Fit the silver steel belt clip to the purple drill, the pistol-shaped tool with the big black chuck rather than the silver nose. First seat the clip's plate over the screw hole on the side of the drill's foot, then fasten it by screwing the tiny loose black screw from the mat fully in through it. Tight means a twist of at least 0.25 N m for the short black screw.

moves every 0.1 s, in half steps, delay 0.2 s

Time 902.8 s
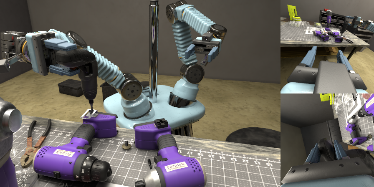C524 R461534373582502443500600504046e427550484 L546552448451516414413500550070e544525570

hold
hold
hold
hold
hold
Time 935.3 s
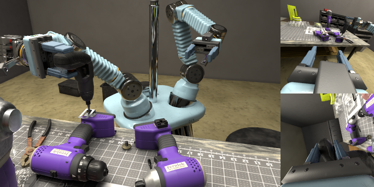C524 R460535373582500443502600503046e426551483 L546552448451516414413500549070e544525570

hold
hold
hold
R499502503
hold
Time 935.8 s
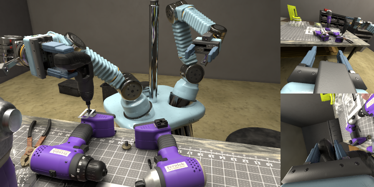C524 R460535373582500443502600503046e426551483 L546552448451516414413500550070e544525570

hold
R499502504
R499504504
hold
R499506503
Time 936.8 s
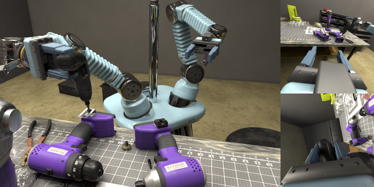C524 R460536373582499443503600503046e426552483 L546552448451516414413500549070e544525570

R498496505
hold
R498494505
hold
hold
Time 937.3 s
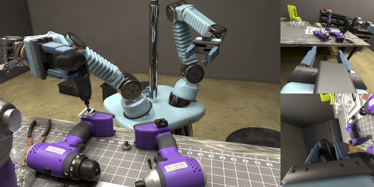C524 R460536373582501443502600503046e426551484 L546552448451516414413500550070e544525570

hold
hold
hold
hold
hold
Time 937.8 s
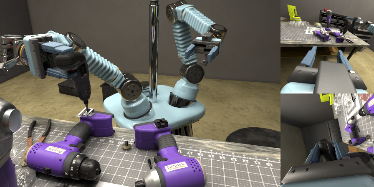C524 R460535373582501443501600504046e426551484 L546552448451516414413500550070e544525570

hold
hold
hold
hold
hold
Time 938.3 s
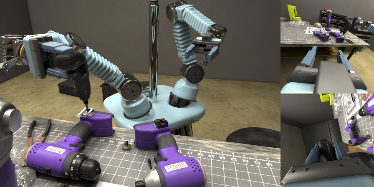C524 R460535373582502443501600504046e426551484 L546552448451516414413500550070e544525570

hold
hold
hold
hold
hold
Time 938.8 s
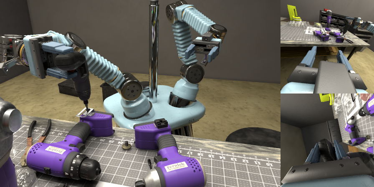C524 R460535373582502443501600504046e426551484 L546552448451516414413500550070e544525570

hold
hold
hold
hold
hold
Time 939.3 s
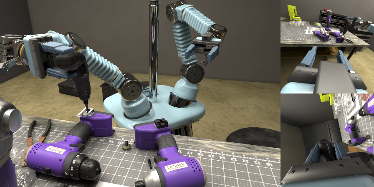C524 R460535373582502443501600504046e426551484 L546552448451516414413500550070e544525570

hold
hold
hold
hold
hold
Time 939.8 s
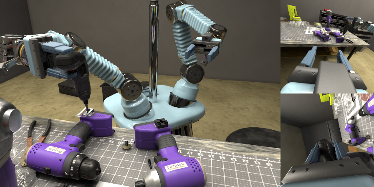C524 R460535373582502443501600504046e426551484 L546552448451516414413500550070e544525570

hold
hold
hold
hold
R501496504501500502500
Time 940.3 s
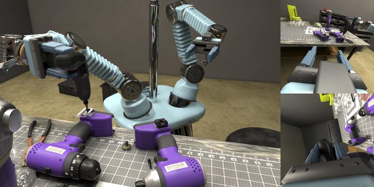C524 R460535373582502443500600504046e426551484 L546552448451516414413500550070e544525570

hold
hold
hold
hold
hold
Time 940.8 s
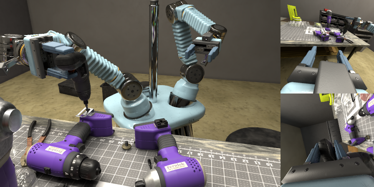C524 R460536373582502443500600504046e427551484 L546552448451516414413500550070e544525570

hold
hold
hold
hold
hold
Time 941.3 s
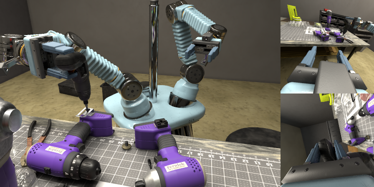C524 R460536373582502443500600504046e427551484 L546552448451516414413500550070e544525570

hold
hold
hold
hold
hold
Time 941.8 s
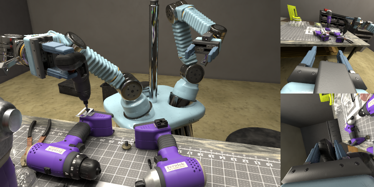C524 R460536373582502443500600504046e427551484 L546552448451516414413500550070e544525570

hold
hold
hold
hold
hold
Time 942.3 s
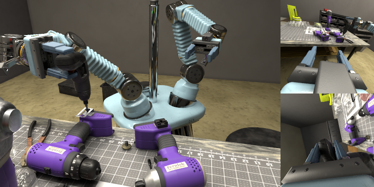C524 R460536373582502443500600504046e427551484 L546552448451516414413500550070e544525570

hold
hold
hold
hold
hold
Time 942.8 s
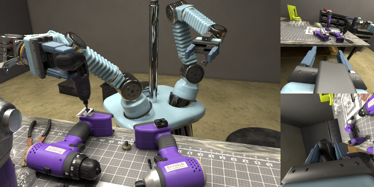C524 R460536373582502443500600504046e427551484 L546552448451516414413500550070e544525570

hold
hold
R499490503
R499484503
R501478504
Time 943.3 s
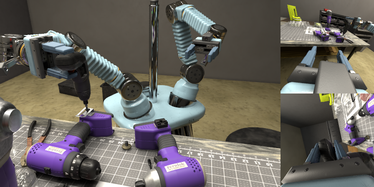C524 R460536373582502443500600504046e427551484 L546552448451516414413500550070e544525570

R501476504
R501478504
R501480502
hold
R501490504
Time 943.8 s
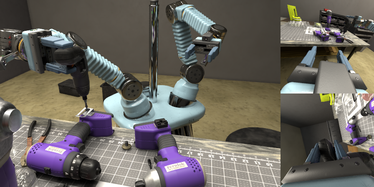C524 R459532373582503443499600504046e428550482 L546552448451516414413500550070e544525570

hold
hold
hold
hold
hold
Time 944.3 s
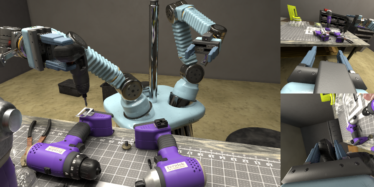C524 R460531373582503443499600504046e428550482 L546552448451516414413500550070e544525570

hold
hold
hold
hold
hold
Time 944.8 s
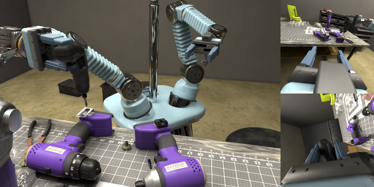C524 R460531373582503443499600504046e428550482 L546552448451516414413500550070e544525570

hold
hold
hold
hold
hold
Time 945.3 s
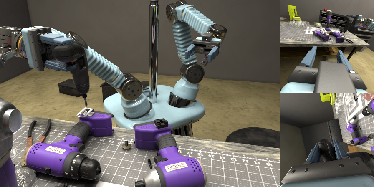C524 R460531373582503443499600504046e428550482 L546552448451516414413500550070e544525570

hold
hold
hold
hold
hold
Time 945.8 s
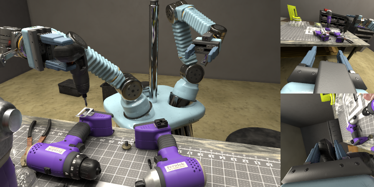C524 R460531373582503443499600504046e428550482 L546552448451516414413500550070e544525570

hold
hold
hold
hold
hold
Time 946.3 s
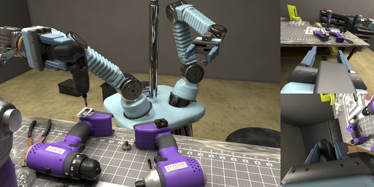C524 R460531373582503443499600504046e428550482 L546552448451516414413500549070e544525570

hold
hold
hold
hold
hold
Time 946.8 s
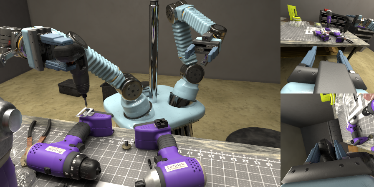C524 R460531373582503443499600504046e428550482 L546552448451516414413500550070e544525570

hold
hold
hold
hold
hold
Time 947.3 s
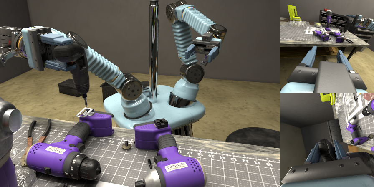C524 R460531373582503443499600504046e428550482 L546552448451516414413500550070e544525570

hold
hold
hold
hold
hold
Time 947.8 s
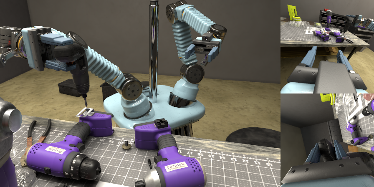C524 R460531373582503443499600504046e428550482 L546552448451516414413500549070e544525570

hold
hold
hold
hold
hold
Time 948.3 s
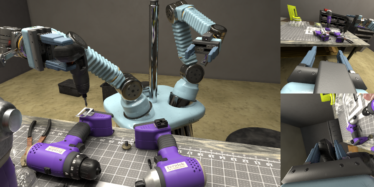C524 R460531373582503443499600504046e428550482 L546552448451516414413500550070e544525570

hold
hold
hold
hold
hold
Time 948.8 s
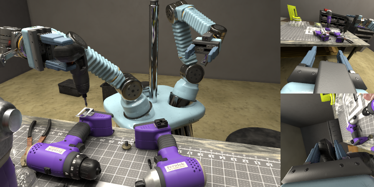C524 R460531373582503443499600504046e428550482 L546552448451516414413500550070e544525570

hold
hold
hold
hold
hold
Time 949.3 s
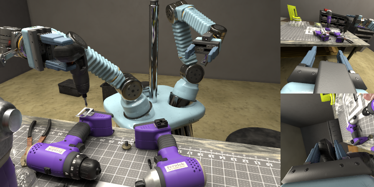C524 R459531373582503443499600504046e428550482 L546552448451516414413500550070e544525570

hold
hold
hold
hold
hold
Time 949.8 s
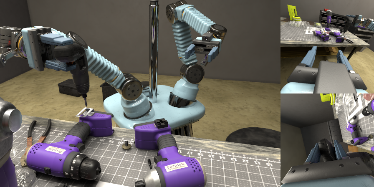C524 R460531373582503443499600504046e428550482 L546552448451516414413500550070e544525570

hold
hold
hold
hold
hold
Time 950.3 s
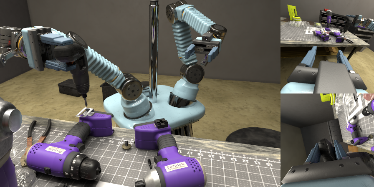C524 R460531373582503443499600504046e428550482 L546552448451516414413500550070e544525570

hold
hold
hold
hold
hold
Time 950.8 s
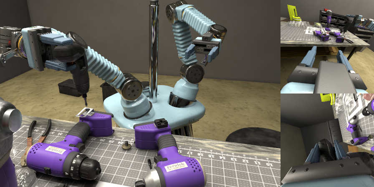C524 R460531373582503443499600504046e428550482 L546552448451516414413500550070e544525570

hold
hold
hold
hold
hold
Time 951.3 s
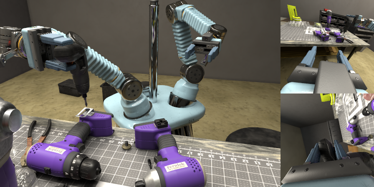C524 R460531373582503443499600504046e428550482 L546552448451516414413500550070e544525570

hold
hold
hold
hold
hold
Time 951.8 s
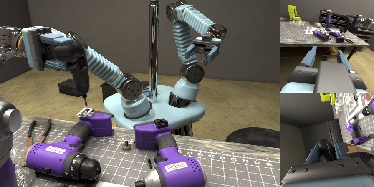C524 R459531373582503443499600504046e428550482 L546552448451516414413500550070e544525570

hold
hold
hold
hold
hold
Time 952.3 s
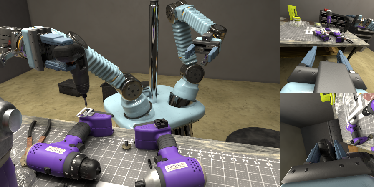C524 R460531373582503443499600504046e428550482 L546552448451516414413500550070e544525570

hold
hold
hold
hold
hold
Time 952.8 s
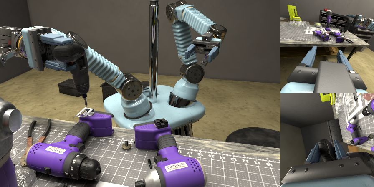C524 R460531373582503443499600504046e428550482 L546552448451516414413500550070e544525570

hold
hold
hold
hold
hold
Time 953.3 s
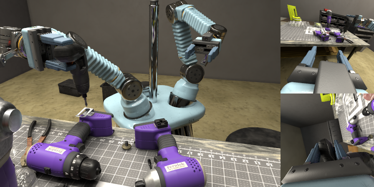C524 R460531373582503443499600504046e428550482 L546552448451516414413500550070e544525570

hold
hold
hold
hold
hold
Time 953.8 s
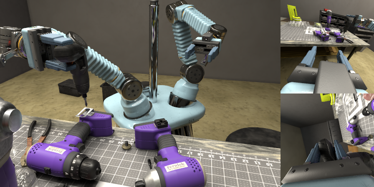C524 R460531373582503443499600504046e428550482 L546552448451516414413500550070e544525570

hold
hold
hold
hold
hold
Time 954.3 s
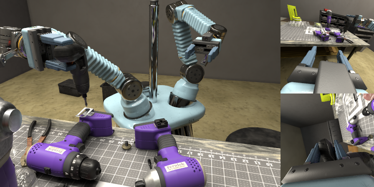C524 R460531373582503443499600504046e428550482 L546552448451516414413500550070e544525570

hold
hold
hold
hold
hold
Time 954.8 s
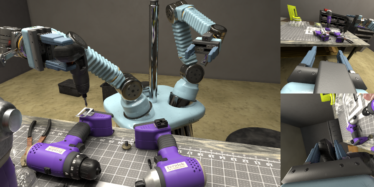C524 R460531373582503443499600504046e428550482 L546552448451516414413500550070e544525570

hold
hold
hold
hold
hold
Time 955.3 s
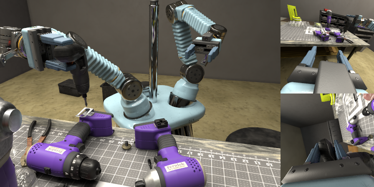C524 R460531373582503443499600504046e428550482 L546552448451516414413500549070e544525570

hold
hold
hold
hold
hold
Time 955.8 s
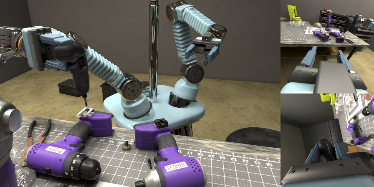C524 R460531373582503443499600504046e428550482 L546552448451516414413500550070e544525570

hold
hold
hold
R501478504
R501462502501502496500
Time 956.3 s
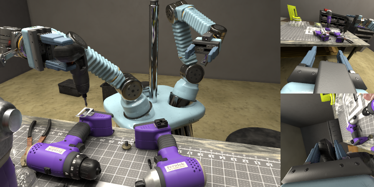C524 R460531373582503443499600504046e428550482 L546552448451516414413500549070e544525570

R496456499502512480500
R486464496503524465500
R477474495505534452500
R472480493507538445500
R468484494508540438500
